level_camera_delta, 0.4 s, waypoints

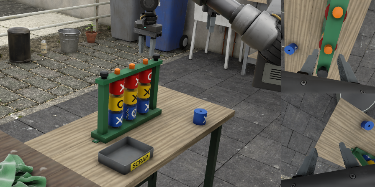R 352 416 1844, 0 100 0, 7 0 -100, 50. L 54 474 1595, 0 100 0, -79 0 62, 44. Base. Camera 783, 2 38 92, 100 -6 0

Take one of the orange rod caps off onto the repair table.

R500500500500500500499 L500538500500500500466 B500500500
